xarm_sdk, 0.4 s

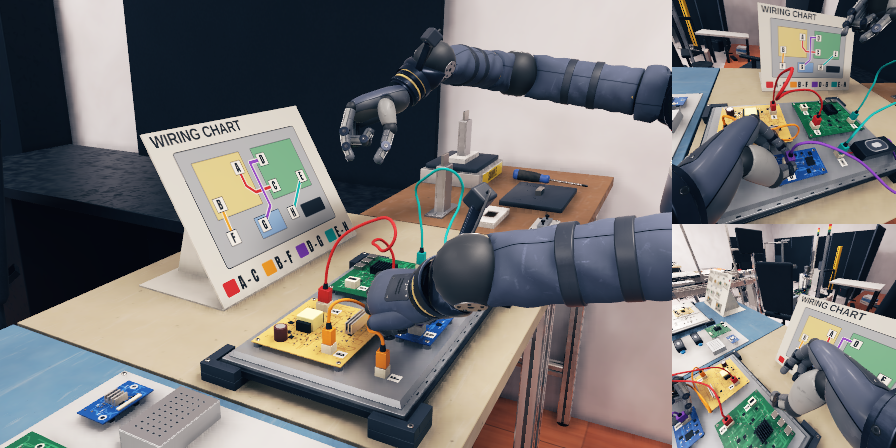R 608 126 230, -7 61 -79, 97 22 9, 17, tips 15 24 125, 15 69 126, 7 43 74, -10 40 66, -21 40 59. L 485 352 70, -13 -67 -73, -98 19 0, 4, tips 17 -33 124, 16 -58 126, 7 -45 63, -11 -43 56, -22 -42 51. Camera 383 1068 425, 26 -91 -31, -96 -28 0
right.set_servo_cartesian([608.0, 125.8, 230.3, 173.4, -37.2, 106.9])
right.set_gripper_position(151)
right.move_thumb(15.3, 24.3, 124.6)
right.move_index(15.3, 69.4, 125.9)
right.move_middle(6.5, 43.3, 74.2)
right.move_ring(-9.9, 40.3, 65.7)
right.move_little(-21.2, 39.5, 59.4)
left.set_servo_cartesian([485.3, 351.9, 69.7, -179.7, -42.8, -101.4])
left.set_gripper_position(33)
left.move_thumb(17.1, -32.7, 124.4)
left.move_index(16.2, -58.1, 125.9)
left.move_middle(6.9, -44.8, 62.8)
left.move_ring(-10.5, -43.1, 55.7)
left.move_little(-22.1, -41.5, 50.6)

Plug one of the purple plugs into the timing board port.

right.set_servo_cartesian([609.5, 126.8, 229.4, 173.6, -37.2, 106.9])
right.set_gripper_position(152)
right.move_thumb(16.0, 24.1, 124.8)
right.move_index(15.8, 68.9, 125.9)
right.move_middle(6.5, 43.3, 74.1)
right.move_ring(-10.0, 40.2, 65.7)
right.move_little(-20.9, 39.6, 59.5)
left.set_servo_cartesian([484.2, 351.4, 73.1, -180.5, -42.9, -101.0])
left.set_gripper_position(0)
left.move_thumb(17.5, -58.4, 114.4)
left.move_index(20.6, -32.4, 114.1)
left.move_middle(6.8, -44.5, 63.0)
left.move_ring(-10.7, -43.5, 55.5)
left.move_little(-21.3, -40.6, 51.3)
